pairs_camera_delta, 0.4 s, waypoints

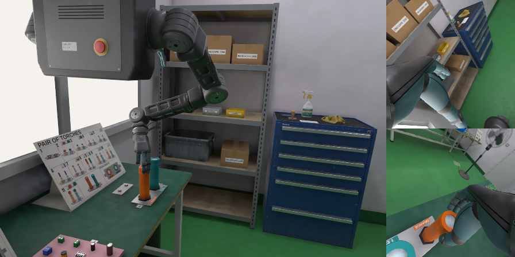R -204 164 1073, -5 97 22, 27 23 -93, 59, tips 15 10 124, 24 84 125, 6 83 126, -10 41 66. L -216 -378 1483, -5 97 23, -77 11 -63, 96, tips 15 12 123, 21 -106 124, 4 -106 125, -13 -107 122. Base. Camera 563, 4 -97 -22

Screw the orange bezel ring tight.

R: position x=+0 y=-2 z=+1 rotation rx=+1.4 ry=-28.0 rz=-7.0 grip=-1 thumb thumb_x=+0 thumb_y=+0 thumb_z=+0 index index_x=+0 index_y=+1 index_z=+0 middle middle_x=+0 middle_y=+0 middle_z=+0 ring ring_x=+0 ring_y=+0 ring_z=-2 | L: position x=+0 y=+1 z=+0 rotation rx=+0.1 ry=-0.6 rz=-0.3 | base forward=+0 left=+0 turn_left=-0.1
